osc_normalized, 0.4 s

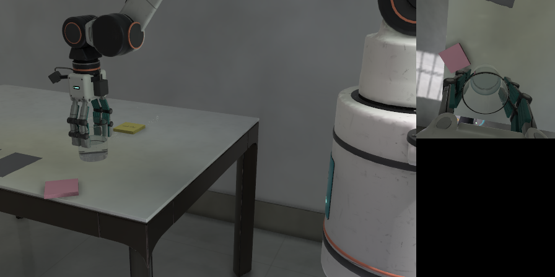R 736 -46 758, 0 -1 -100, 0 -100 1, 76. Camera 44 857 1146, 36 -87 -34, -92 -39 1

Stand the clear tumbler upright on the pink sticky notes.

[0.065, 0.492, -0.033, 0.000, 0.000, 0.000, -0.03]
